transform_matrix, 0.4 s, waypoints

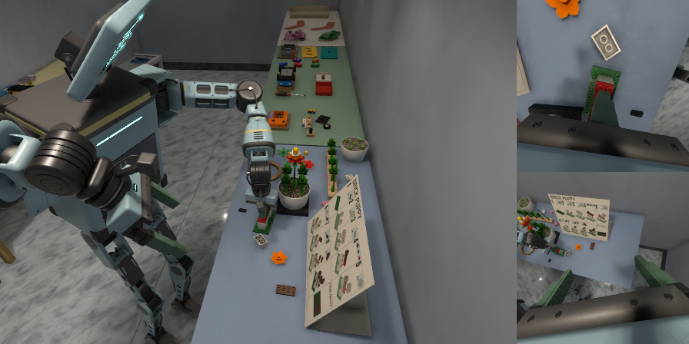R 527 -245 1323, 40 41 -82, 71 -70 0, 110. L 436 239 847, 1 1 -100, -98 -21 -1, 0. Base. Camera 855 -510 1753, -39 67 -63, 88 47 -3
right matrix: 0.576 0.711 0.403 0.527 0.580 -0.703 0.411 -0.245 0.576 -0.003 -0.817 1.323; gripper: 0.110
left matrix: 0.208 -0.978 0.011 0.436 -0.978 -0.208 0.008 0.239 -0.006 -0.012 -1.000 0.847; gripper: 0.000
base: 0.000 0.000 0.000

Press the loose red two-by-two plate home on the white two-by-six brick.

right matrix: 0.576 0.711 0.403 0.529 0.581 -0.703 0.411 -0.245 0.576 -0.003 -0.818 1.322
left matrix: 0.208 -0.978 0.007 0.437 -0.978 -0.208 0.010 0.239 -0.009 -0.008 -1.000 0.846
